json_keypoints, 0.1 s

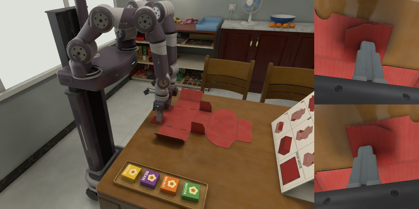R 350 -66 810, -9 -4 -100, 0 100 -4, 0. L 349 77 811, -8 2 -100, 0 100 2, 0. Base. Camera 660 -858 1432, -32 79 -53, 93 36 -3
{"right": {"points": [360.9, -61.6, 929.1, 350.3, -75.9, 810.0, 350.4, -56.0, 809.3]}, "left": {"points": [358.9, 74.4, 930.2, 349.0, 87.3, 810.9, 349.1, 67.3, 810.4]}, "base": [0.0, 0.0, 0.000]}

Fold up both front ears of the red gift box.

{"right": {"points": [361.1, -61.8, 926.0, 350.6, -75.9, 806.9, 350.6, -55.9, 806.2]}, "left": {"points": [359.1, 74.7, 926.6, 348.6, 88.1, 807.3, 348.6, 68.0, 806.8]}, "base": [-0.1, 0.1, 0.000]}
